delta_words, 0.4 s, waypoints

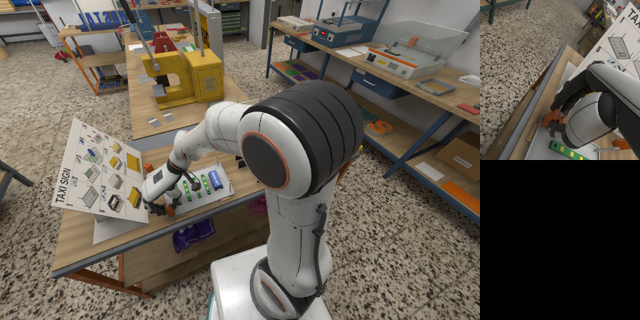R -270 640 329, -1 100 1, -93 -1 -38, 19, tips 22 46 176, 34 87 178, 9 87 178, -14 61 79, -31 60 72. Base. Head -17 48. Camera 712, 0 75 66, 100 0 0

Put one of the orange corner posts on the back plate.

R down 4 tipaway 0 open 2t500499500i500501500m499501500r500500500l501500500 B500500500
